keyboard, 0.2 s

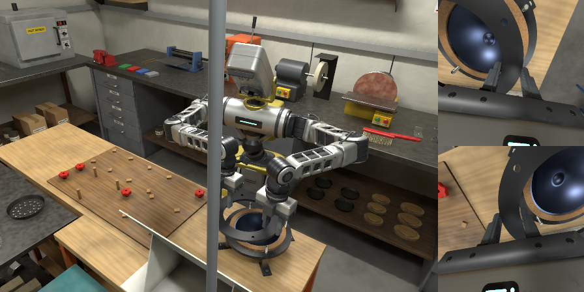R 36 697 819, 1 100 0, 78 -1 -63, 37. L 180 695 700, 0 100 -1, 76 -1 -65, 37. Base. Camera 823, 1 51 86, 100 -3 0

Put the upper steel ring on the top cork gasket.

R> x10 L> x10 B 0 0 3.9
